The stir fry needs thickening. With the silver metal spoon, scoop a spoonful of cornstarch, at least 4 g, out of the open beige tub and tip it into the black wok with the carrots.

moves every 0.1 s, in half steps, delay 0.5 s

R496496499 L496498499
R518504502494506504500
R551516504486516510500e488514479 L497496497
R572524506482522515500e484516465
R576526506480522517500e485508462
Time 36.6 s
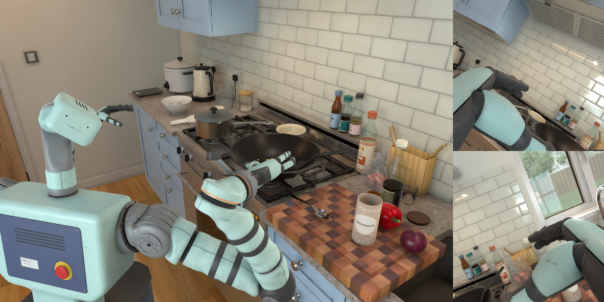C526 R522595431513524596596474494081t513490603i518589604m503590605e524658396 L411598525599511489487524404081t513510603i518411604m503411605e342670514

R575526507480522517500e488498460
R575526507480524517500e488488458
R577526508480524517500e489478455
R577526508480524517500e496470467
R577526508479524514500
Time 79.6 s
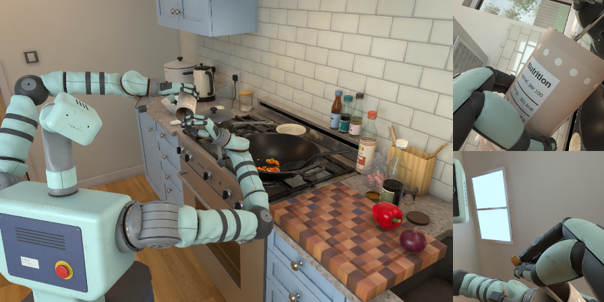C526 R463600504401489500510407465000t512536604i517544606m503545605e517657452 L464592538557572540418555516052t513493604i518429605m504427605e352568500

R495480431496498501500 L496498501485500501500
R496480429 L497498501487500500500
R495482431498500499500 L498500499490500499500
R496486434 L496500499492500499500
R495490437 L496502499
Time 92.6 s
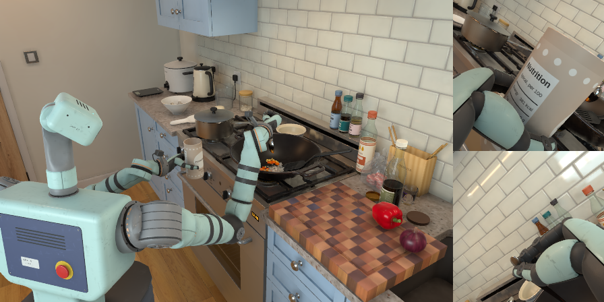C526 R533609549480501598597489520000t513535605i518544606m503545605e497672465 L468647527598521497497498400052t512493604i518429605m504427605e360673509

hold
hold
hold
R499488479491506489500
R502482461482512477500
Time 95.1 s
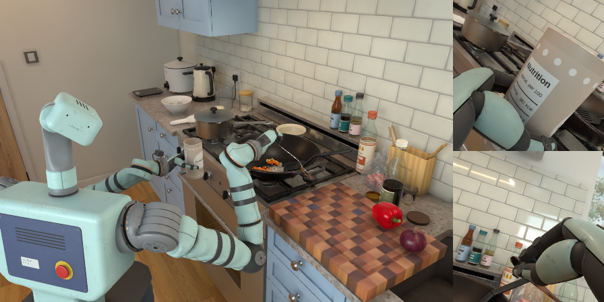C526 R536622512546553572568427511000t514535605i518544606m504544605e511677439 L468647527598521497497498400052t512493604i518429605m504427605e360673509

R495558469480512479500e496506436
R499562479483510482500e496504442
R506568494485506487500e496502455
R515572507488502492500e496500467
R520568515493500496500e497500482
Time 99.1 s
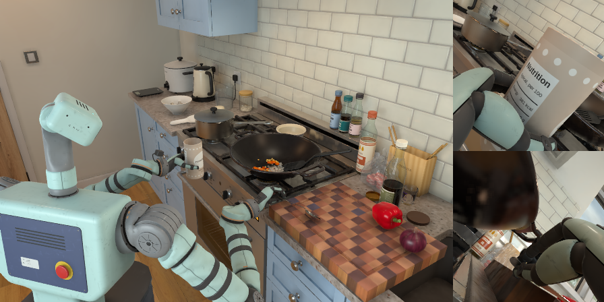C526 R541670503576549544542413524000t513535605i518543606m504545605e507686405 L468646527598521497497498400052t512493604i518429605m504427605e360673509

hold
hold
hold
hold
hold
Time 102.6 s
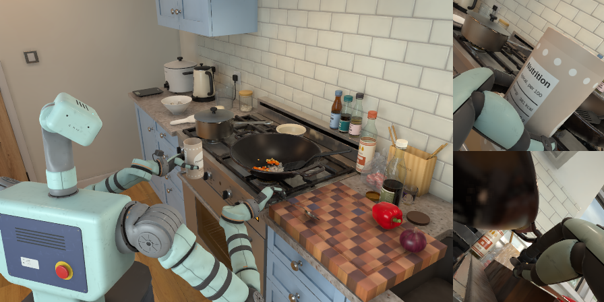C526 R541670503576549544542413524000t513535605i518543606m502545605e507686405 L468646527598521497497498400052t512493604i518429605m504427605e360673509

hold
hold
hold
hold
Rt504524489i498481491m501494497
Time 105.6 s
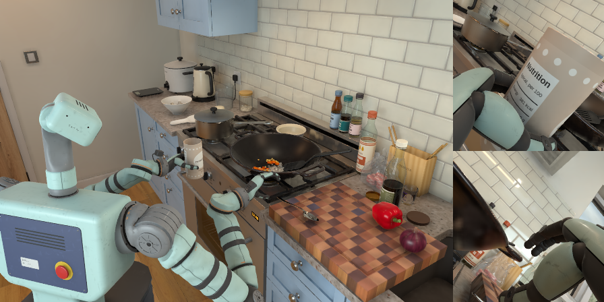C526 R532654498573551545544414526065t512501605i518579606m503578606e507686407 L468646527598521497497498400052t512493604i518429605m504427605e360673509

R512458533493474527500e531456535
R495458528493476527500
R475462526493476527500
R449464521491478529500
R428466515488480530500
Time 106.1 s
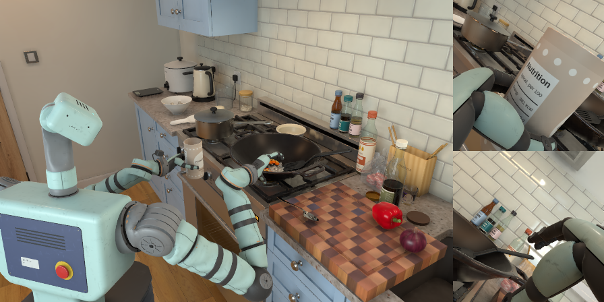C526 R534641506551567554554426541081t512490603i518587605m503589606e513680418 L468646527598521497497498400052t512493604i518429605m504427605e360673509

R419466512488480530500
R418468513490480530500
R420468514490482530500
R420468514488482530500
R418468513488480530500
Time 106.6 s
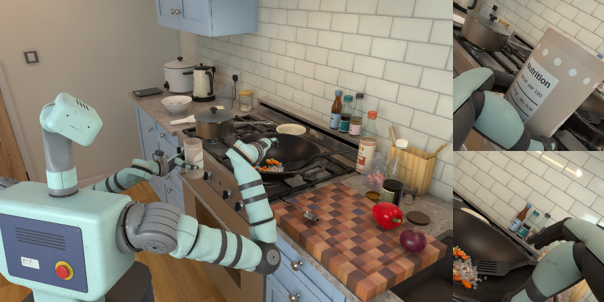C526 R527632513519581556560446559081t512490603i518586605m503589606e520668430 L468647527598521497497498400052t512493604i518429605m504427605e360673509

R418470513488480532500
R418470513490480532500e496456539
R417470515490480532500e488468544
R419476516490480530500e483476545
R424484515491484527500e482488543
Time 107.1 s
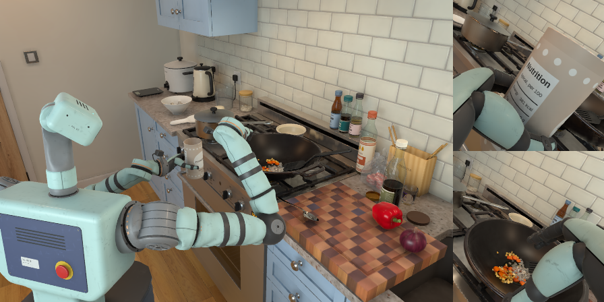C526 R504624517486587547561470574081t512490603i518586605m503589606e524652440 L468646527598521497497498400052t512493604i518429605m504427605e360673509

R434506516494488519500e479508538
R444524518496492511500e479524531
R455536517498496506500e479536525
R461542517
R467540512
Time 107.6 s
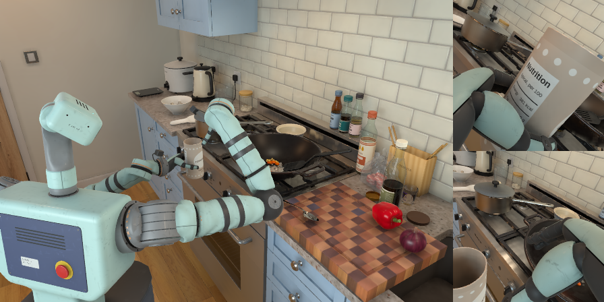C526 R482618521455583533551494586081t512490603i518586605m503589606e523639450 L468647527598521497497498400052t512493604i518429605m504427605e360673509

R474532508
R484516505
hold
hold
R499496497
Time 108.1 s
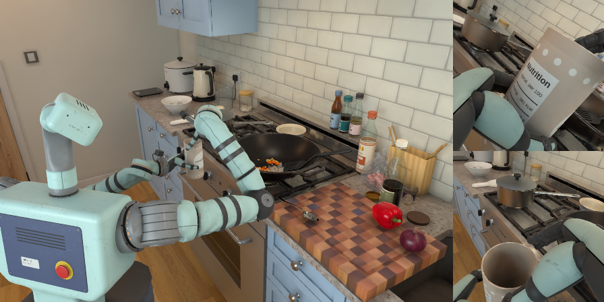C526 R469627527447580528547501588081t512490603i518586605m503589606e518645458 L468646527598521497497498400052t512493604i518429605m504427605e360673509

hold
hold
hold
hold
hold
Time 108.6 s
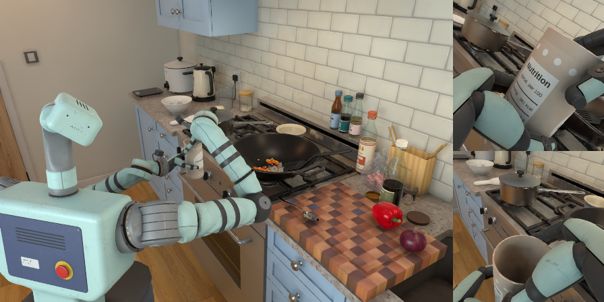C526 R466630528447580528547500588081t512490603i518586605m503589606e517648459 L468646527598521497497498400052t512493604i518429605m504427605e360673509

hold
hold
hold
hold
hold
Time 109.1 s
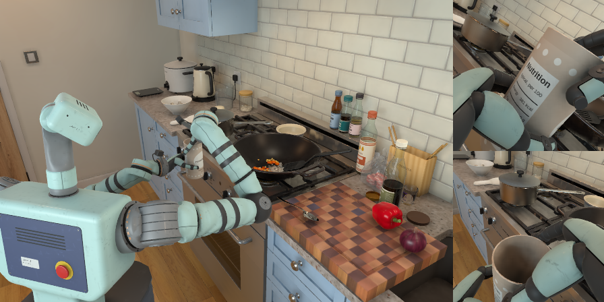C526 R466630528447580528547500588081t512490603i518586605m503589606e517648459 L468646527598521497497498400052t512493604i518429605m504427605e360673509

hold
hold
hold
hold
hold
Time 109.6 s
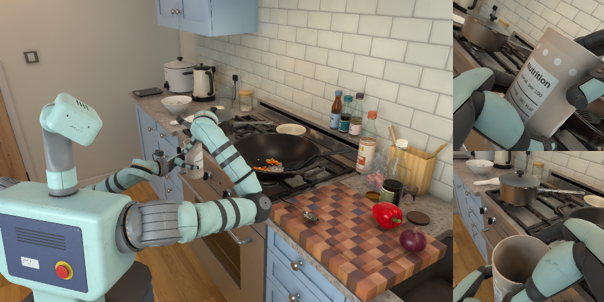C526 R466630528447580528547500588081t512490603i518586605m503589606e517648459 L468646527598521497497498400052t512493604i518429605m504427605e360673509

hold
hold
hold
hold
hold
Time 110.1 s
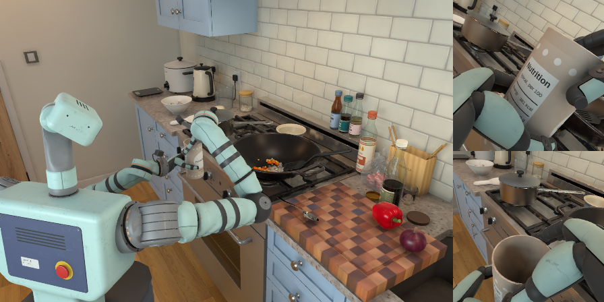C526 R466630528447580528547500588081t512490603i518586605m503589606e517648459 L468646527598521497497498400052t512493604i518429605m504427605e360673509

hold
hold
hold
hold
hold
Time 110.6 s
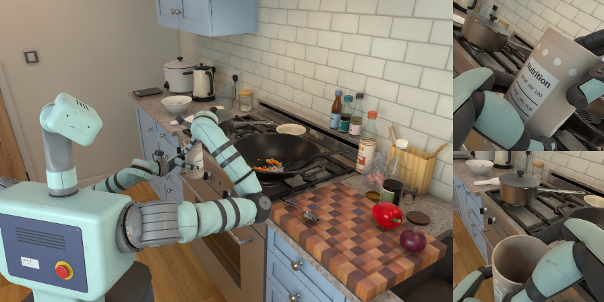C526 R466630528447580528547500588081t512490603i518586605m503589606e517648459 L468646527598521497497498400052t512493604i518429605m504427605e360673509

hold
hold
hold
hold
hold
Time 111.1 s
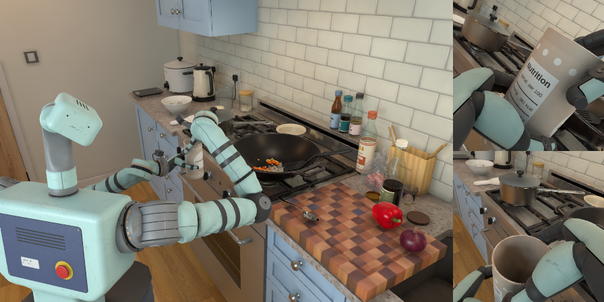C526 R466630528447580528547500588081t512490603i518586605m503589606e517648459 L468646527598521497497498400052t512493604i518429605m504427605e360673509

hold
hold
hold
hold
hold
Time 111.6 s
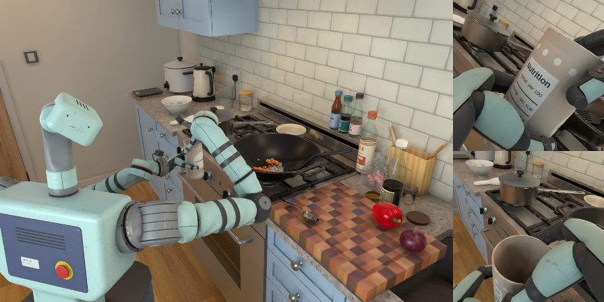C526 R466630528447580528547500588081t512490603i518586605m503589606e517648459 L468646527598521497497498400052t512493604i518429605m504427605e360673509

hold
hold
hold
hold
hold
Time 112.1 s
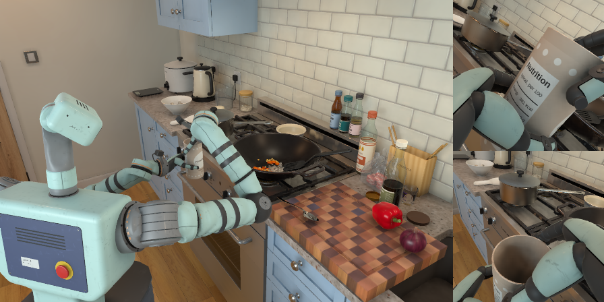C526 R466630528447580528547500588081t512490603i518586605m503589606e517648459 L468646527598521497497498400052t512493604i518429605m504427605e360673509

hold
hold
hold
hold
hold
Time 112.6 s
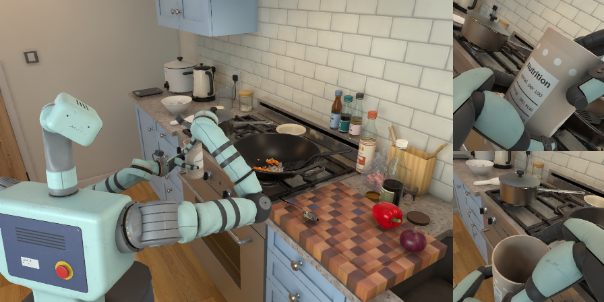C526 R466630528447580528547500588081t512490603i518586605m503589606e517648459 L468646527598521497497498400052t512493604i518429605m504427605e360673509

hold
hold
Rt500502501i500499500m500498500
Rt500507501i500494500m500493500
Rt500512501i500490500m500489500
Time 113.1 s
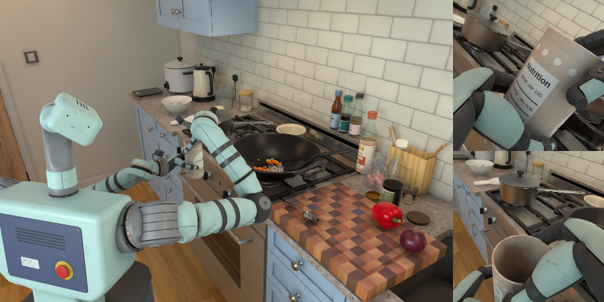C526 R466630528447580528547500588081t512490603i518586605m503589606e517648459 L468646527598521497497498400052t512493604i518429605m504427605e360673509

Rt500512501m500489500
Rt500498500i500491499m500489500
Rt500496500i500501500
Rt501500500i500499500m500501500 L496496499502500501500
Rt501511502i500496501m500501500
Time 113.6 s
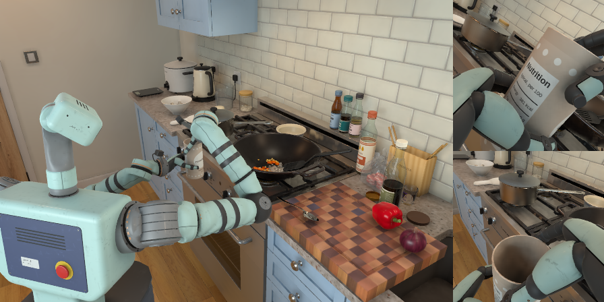C526 R466630528447580528547500588078t512492604i518582606m503585605e517648459 L468646527598521497497498400052t513493604i518429605m504427605e360673509

Rt501517502i500491500m500500499
Rt500516501i500490500m500496500
Rt500512500i499489500
Rm500495500
Ri499488499
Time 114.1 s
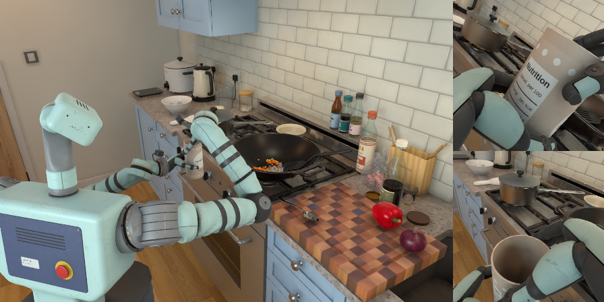C526 R466630528447580528547500588067t513496605i518576606m503575606e517648459 L468646528598521497497499400052t512493604i518429605m504427605e360673509

Rt500511500
hold
hold
hold
hold
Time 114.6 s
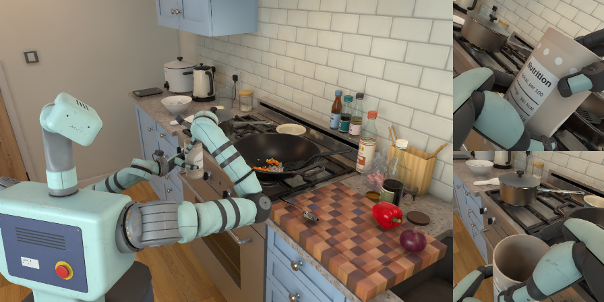C526 R466630528447580528547500588057t513504606i518573606m503574605e517648459 L468646528598521497497499400052t513493604i518429605m504427605e360673509

hold
hold
hold
hold
hold
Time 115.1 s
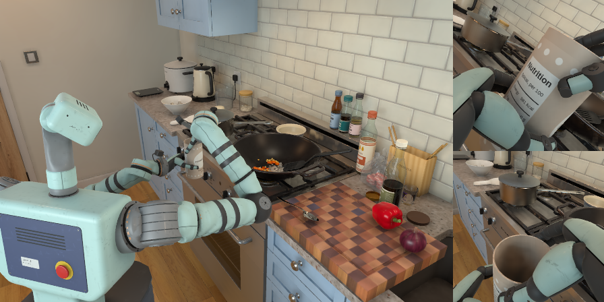C526 R466630528447580528547500588057t513503606i518573605m503574605e517648459 L468646527598521497497499400052t513493604i518429605m504427605e360673509

hold
hold
hold
hold
hold
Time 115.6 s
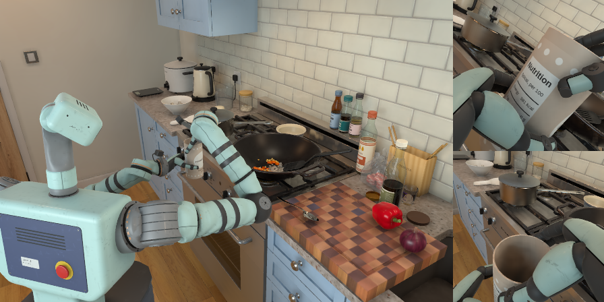C526 R466630528447580528547500588057t513503606i518573605m503574605e517648459 L468646528598521497497499400052t513493604i518429605m504427605e360673509

hold
hold
hold
hold
hold
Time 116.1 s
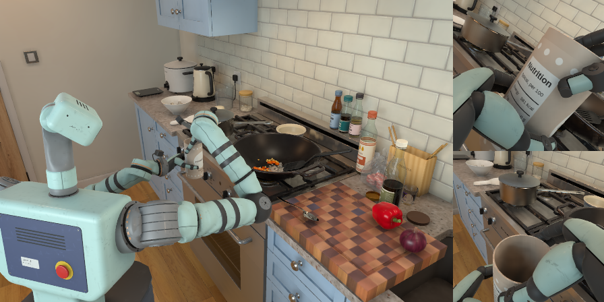C526 R466630528447580528547500588057t513503606i518573605m503574605e517648459 L468646528598521497497499400052t513493604i518429605m504427605e360673509

hold
hold
hold
hold
hold
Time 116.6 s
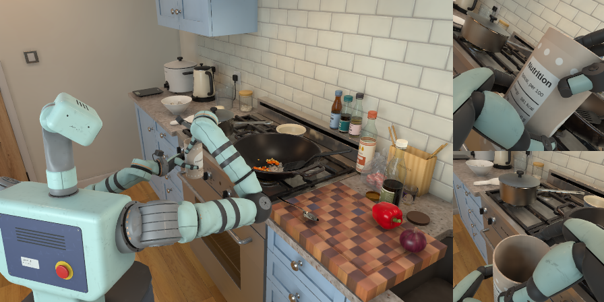C526 R466630528447580528547500588057t513503606i518573605m503574605e517648459 L468646528598521497497499400052t513493604i518429605m504427605e360673509

hold
hold
hold
hold
hold
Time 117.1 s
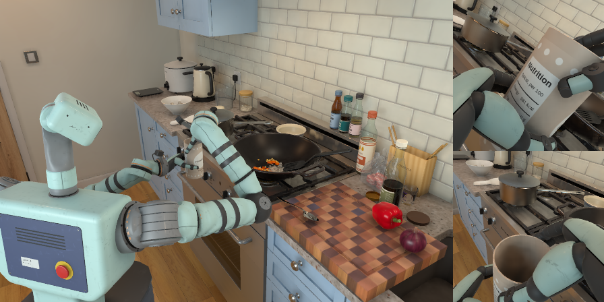C526 R466630528447580528547500588057t513503606i518573605m503574605e517648459 L468646528598521497497499400052t513493604i518429605m504427605e360673509

hold
hold
Rt502512500
hold
hold
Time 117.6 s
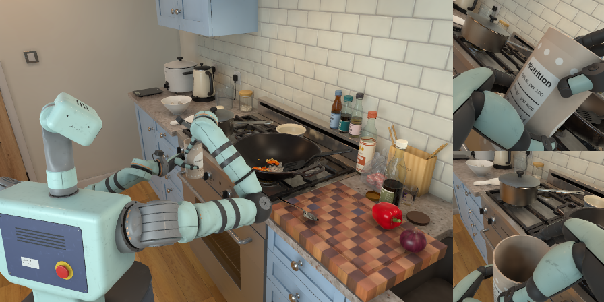C526 R466630528447580528547500588057t513503606i518573605m503574605e517648459 L468646528598521497497499400052t513493604i518429605m504427605e360673509

hold
hold
hold
hold
Lt500482498m500508499
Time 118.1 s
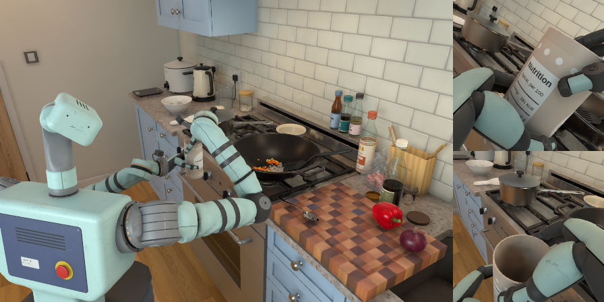C526 R466630528447580528547500588057t513503606i518573605m503574605e517648459 L468646528598521497497499400052t513493604i518429605m504427605e360673509

hold
hold
hold
hold
hold
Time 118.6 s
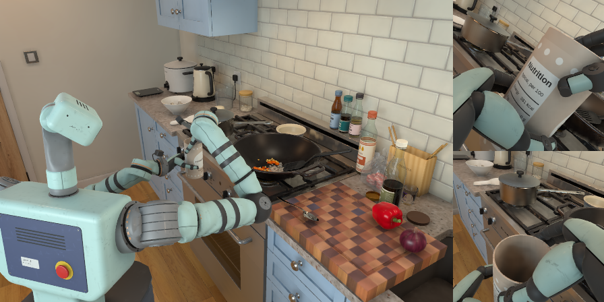C526 R466630528447580528547500588057t513503606i518573605m503574605e517648459 L468646528598521497497499400052t513493604i518429605m504427605e360673509

hold
hold
hold
hold
Rt500511500
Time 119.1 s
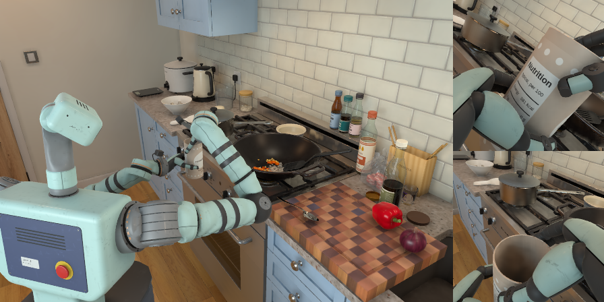C526 R466630528447580528547500588057t513503606i518573605m503574605e517648459 L468646528598521497497499400052t512493604i518429605m504428605e360673509

hold
hold
hold
hold
hold
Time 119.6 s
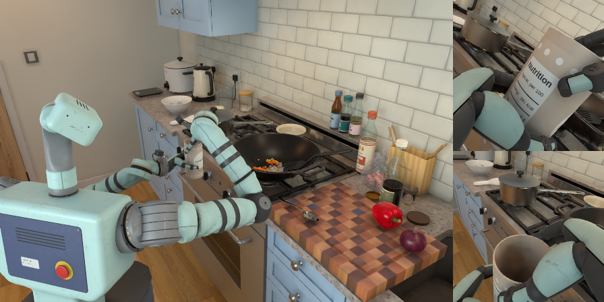C526 R466630528447580528547500588057t513503606i518573605m503574605e517648459 L468646528598521497497499400052t512493604i518429605m504428605e360673509

hold
hold
hold
hold
hold
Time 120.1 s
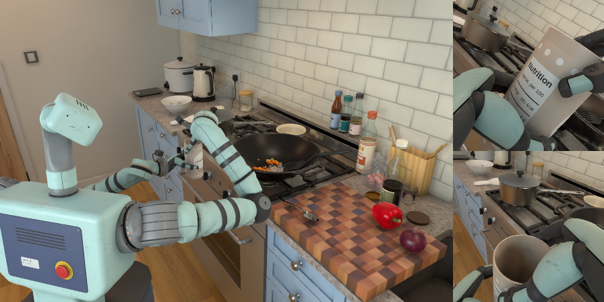C526 R466630528447580528548500588057t513503605i518572605m503573605e517648459 L468646528598521497497499400052t512493604i518429605m504428605e360673509

hold
hold
hold
hold
hold
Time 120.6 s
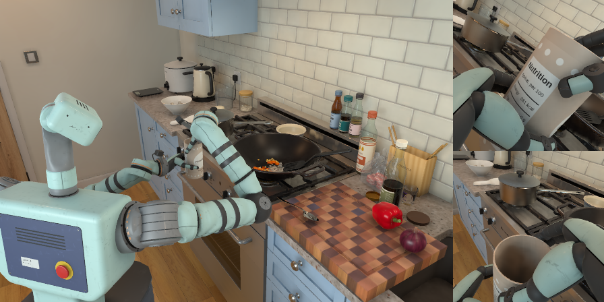C526 R466630528447580528548500588057t513503605i518572605m503573605e517648459 L468646528598521497497499400052t512493604i518429605m504428605e360673509

hold
hold
hold
hold
hold
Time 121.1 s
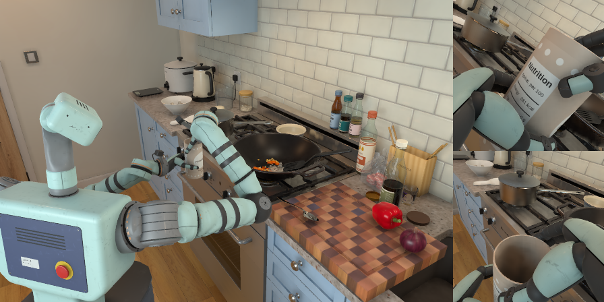C526 R466630528447580528548500588057t513503605i518572605m503573605e517648459 L468646528598521497497499400052t512493604i518429605m504428605e360673509

hold
hold
hold
hold
hold
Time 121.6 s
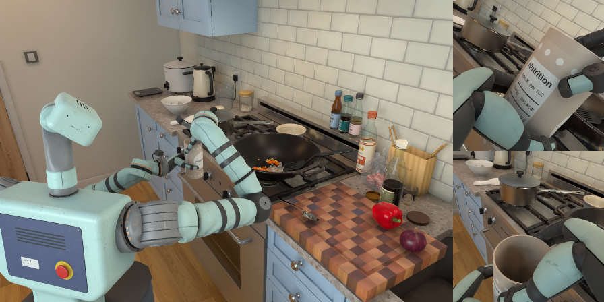C526 R466630528447580528548500588057t513503605i518572605m503573605e517648459 L468646528598521497497499400052t512493604i518429605m504428605e360673509

hold
hold
hold
hold
hold
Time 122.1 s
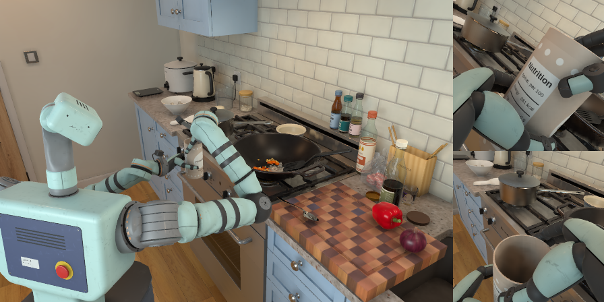C526 R466630528447580528548500588057t513503605i518572605m503573605e517648459 L468646528598521497497499400052t512493604i518429605m504428605e360673509

Lt500488500i500507500m500505500
Lt500497500i500502500m500501500
Lt500501500i500499500m500499500
Lt500501500i500498500m500498500
Lt500501500i500498500m500498500
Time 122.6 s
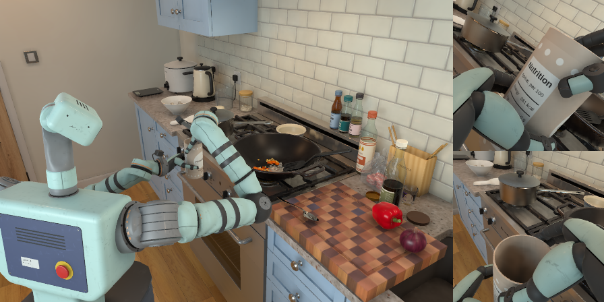C526 R466630528447580528548500588057t513503605i518572605m503573605e517648459 L468646528598521497497499400052t512493604i518429605m504428605e360673509

Rt502512501i500490500 Lt500502500i500497500m500497500
Lt500506500i500493500m500494500
Rt502514499i500488499m500495499 Lt500513500i500489500m500489500
Lt500514499i500488500m500487500
hold
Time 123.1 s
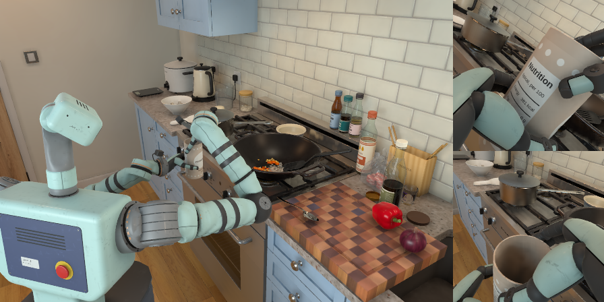C526 R466630528447580528547500588057t512503605i518572605m503573605e517648459 L468646528598521497497499400057t512496604i518427605m504426605e360673509

Lt501503499i500495499
hold
hold
hold
hold
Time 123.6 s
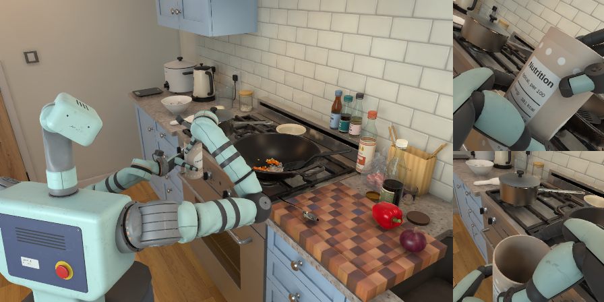C526 R466630528447580528547500588057t513503605i518571605m503572605e517648459 L468646528598521497497499400081t512509604i518414605m503413606e360673509

hold
hold
hold
hold
hold
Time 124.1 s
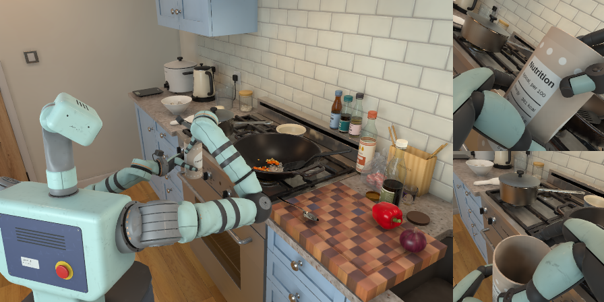C526 R466630528447580528547500588057t513502605i518571605m503572605e517648459 L468646528598521497497499400081t513510603i518411604m503411605e360673509

hold
hold
L490496497
L469490498
R507496492500504500500 L446486499
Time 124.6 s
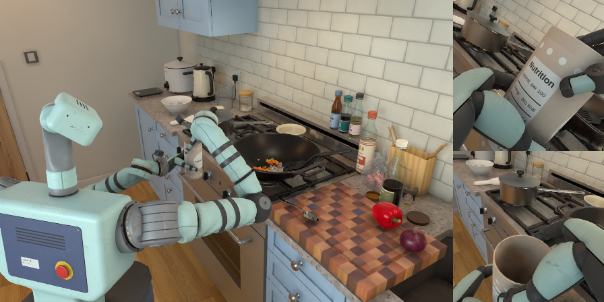C526 R466630528447580528547500588057t513502605i518571605m503572605e517648459 L468646528598521497497499400081t513510603i518411604m503411605e360673509

R539496471500518500500e522500463 L429482500e444502509
R568496451500530500500t500515500i499490499m501497500e538494434 L418480499e434498510
R580496442500534500500e540486422 L409478496e424498507
R582496442501536498500e537484419 L403474496e415496504
R581496444499536497500e530482419 L398474498e407490502
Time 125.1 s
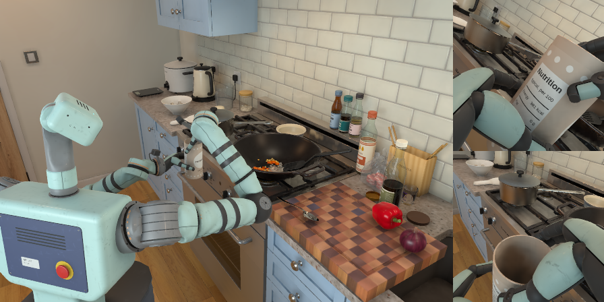C526 R467630528447580528548500588057t513502605i518571605m503572605e517648459 L464645528598521497497499400081t513510603i518411604m503411605e358673510

R580496446498536499500e524484419 L408478498e415486498
R580496446498536499500e519488422 L448486498e452492499
R581496444498536499500e513492427 L484494499
R583498445500536500500e505494432
R585496445501538498500e503502438
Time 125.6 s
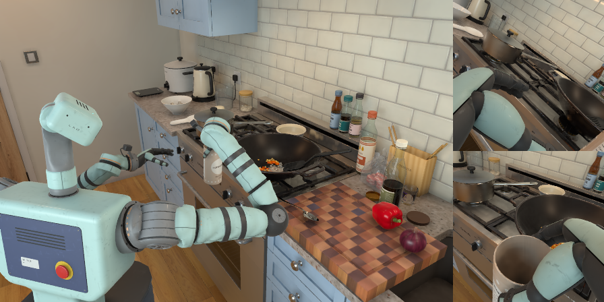C526 R487630515457580543571500571057t513502605i518571605m504572605e526646441 L440640528598521497497499400081t513510603i518411604m503411605e339674511

R581496444499538497500e500504448
R579496445498536499500e498506453
R580496446498536499500e496506455
R580498446499536497500t502515501m500496500e495512465
R581498444499538497500e494512467
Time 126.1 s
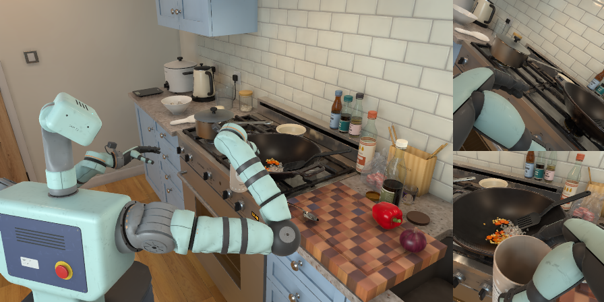C526 R510630501473579555590500543057t512502605i518571605m504572605e530643420 L431638528598521497497499400081t513510603i518411604m503411605e327672511

R580500446498538499500e495510471
R580500446498538499500e495510475
R580502446498536499500e495500469
R582500447501536498500e495492465
R582498447501538498500e496498480
